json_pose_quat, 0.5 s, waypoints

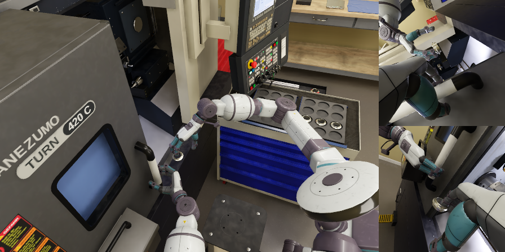R 809 -198 987, 11 21 -97, 56 79 23, 87, tips 21 4 153, 30 111 154, 6 112 155. L 849 34 1034, 99 3 -14, -3 100 0, 38, tips 22 -29 154, 30 -87 154, 6 -88 155. Camera 379 517 2013, 33 -61 -72, -91 -40 -8
{"right": {"position": [0.809, -0.198, 0.987], "rotation": [0.019, 0.300, 0.947, 0.117], "gripper": 0.087, "thumb": [0.021, 0.004, 0.153], "index": [0.030, 0.111, 0.154], "middle": [0.006, 0.112, 0.155]}, "left": {"position": [0.849, 0.034, 1.034], "rotation": [0.656, -0.013, 0.755, 0.011], "gripper": 0.038, "thumb": [0.022, -0.029, 0.154], "index": [0.030, -0.087, 0.154], "middle": [0.006, -0.088, 0.155]}}

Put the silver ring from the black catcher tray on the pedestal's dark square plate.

{"right": {"position": [0.697, -0.158, 0.953], "rotation": [0.000, 0.209, 0.975, 0.076], "index": [0.028, 0.111, 0.155], "middle": [0.007, 0.112, 0.155]}, "left": {"position": [0.849, 0.035, 1.034], "gripper": 0.036, "thumb": [0.021, -0.029, 0.154], "index": [0.030, -0.084, 0.154], "middle": [0.006, -0.087, 0.155]}}
